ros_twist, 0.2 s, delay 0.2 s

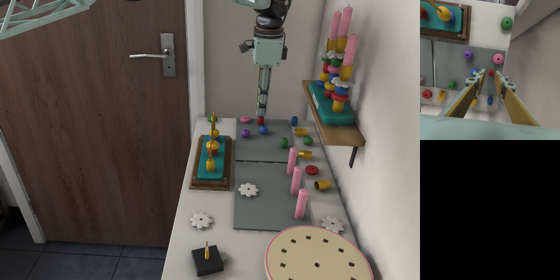R 801 770 78, -1 -2 -100, 0 100 -2, 32. Base. Camera 711 -254 599, -7 84 -54, 100 8 -1

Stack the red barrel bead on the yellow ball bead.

twist: {linear: {x: 0.000, y: 0.000, z: 0.000}, angular: {x: 0.00, y: 0.00, z: 0.00}}
gripper: {position: 0.032}
cmd_vel: {linear: {x: 0.000, y: 0.000}, angular: {z: 0.00}}
